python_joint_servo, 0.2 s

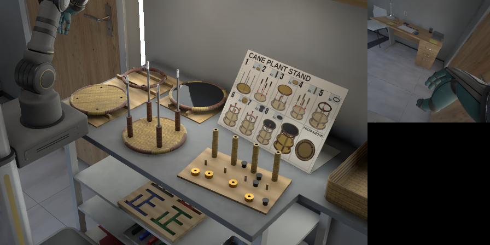R joints -11 26 23 84 26 69 -49, 382 300 259, -40 -9 -91, 16 97 -17, 35, tips 13 16 104, 18 63 106, 4 63 105. Torso joints 583. Base. Camera -672 -1302 1005, 63 56 -53, 67 -74 1
arm.servo_j([-0.197, 0.452, 0.393, 1.461, 0.450, 1.207, -0.857])
arm.gripper.move(0.035)
arm.move_thumb(0.013, 0.016, 0.104)
arm.move_index(0.018, 0.063, 0.106)
arm.move_middle(0.004, 0.063, 0.105)
torso.move(0.583)
base.move(0.000, 0.000, 0.000)

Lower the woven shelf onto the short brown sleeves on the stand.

arm.servo_j([-0.299, 0.479, 0.340, 1.601, 0.171, 1.103, -0.922])
arm.move_thumb(0.012, 0.016, 0.104)
arm.move_index(0.017, 0.063, 0.106)
